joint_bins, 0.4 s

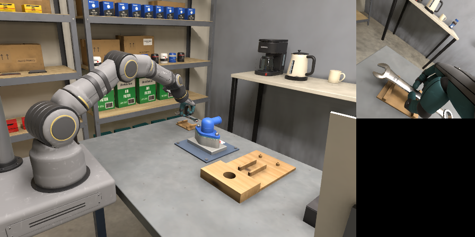R joints -15 55 7 59 -23 32 43, 666 202 871, -2 17 -99, 99 -11 -4, 3, tips 15 26 91, 16 47 92, 5 37 54. Torso joints 512. Base. Camera -43 -661 1266, 57 75 -34, 80 -60 2

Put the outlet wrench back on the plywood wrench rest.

129 137 129 122 128 125 123 0 128 128 128 128 128 128 128 128 128 128 128 128 128
